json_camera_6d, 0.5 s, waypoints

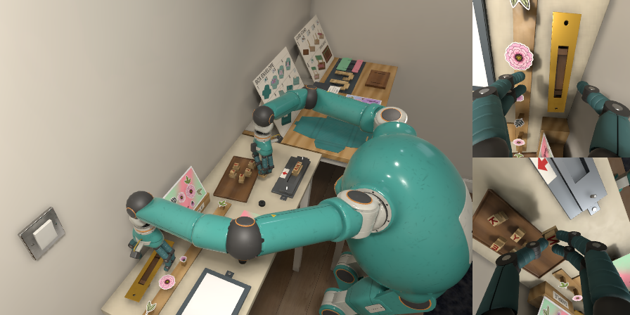R 96 45 1363, 2 79 62, 49 53 -69, 7, tips 0 -13 144, 12 15 147, -12 8 144. L -248 304 1076, -1 78 63, -95 -21 25, 82, tips 0 50 145, 12 -49 147, -12 -49 147. Base. Camera 976, -3 -78 -62
{"right": {"position": [0.096, 0.045, 1.363], "rotation": [0.870, -0.319, 0.377, 0.493, 0.529, -0.690], "gripper": 0.007, "thumb": [0.000, -0.013, 0.144], "index": [0.012, 0.015, 0.147], "middle": [-0.012, 0.008, 0.144]}, "left": {"position": [-0.248, 0.304, 1.076], "rotation": [-0.324, 0.594, -0.736, -0.946, -0.208, 0.248], "gripper": 0.082, "thumb": [0.000, 0.050, 0.145], "index": [0.012, -0.049, 0.147], "middle": [-0.012, -0.049, 0.147]}, "base": [0.000, 0.000, 0.000]}

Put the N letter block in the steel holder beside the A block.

{"right": {"position": [0.206, 0.026, 1.386], "rotation": [0.756, -0.428, 0.496, 0.654, 0.446, -0.611], "gripper": 0.000, "thumb": [0.000, -0.008, 0.142], "index": [0.012, 0.007, 0.143], "middle": [-0.012, 0.008, 0.144]}, "left": {"position": [-0.248, 0.304, 1.076], "rotation": [-0.324, 0.594, -0.737, -0.946, -0.208, 0.248], "gripper": 0.082, "thumb": [0.000, 0.051, 0.145], "index": [0.012, -0.048, 0.146], "middle": [-0.012, -0.048, 0.146]}, "base": [0.000, 0.000, 0.000]}
